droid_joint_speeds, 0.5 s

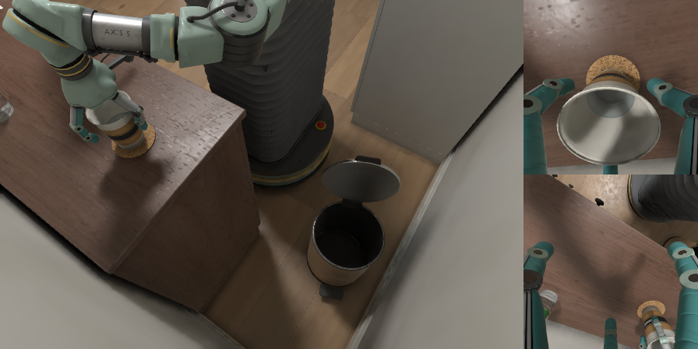R joints 115 44 -96 108 -109 118 114, 449 -218 1028, 0 0 -100, 0 100 0, 142, tips 0 -82 147, 71 41 147, -71 41 147. L joints 90 8 -74 62 131 -130 30, 592 30 940, -3 -3 -100, -33 94 -2, 98, tips 0 57 147, 49 -28 147, -49 -29 147. Torso joints 284. Camera 750 545 1480, -35 -31 -88, -56 82 -6

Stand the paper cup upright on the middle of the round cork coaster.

[0.00, 0.00, 0.00, 0.00, 0.00, 0.00, 0.00, 0.00, 0.000, 0.000, 0.000, 0.000, 0.000, 0.000, 0.000, 0.000, 0.000, 0.27, -0.04, -0.07, -0.16, 0.33, -0.17, 0.05, 0.12, 0.000, 0.024, 0.000, 0.019, -0.012, 0.000, -0.019, -0.011, 0.000, 0.000]
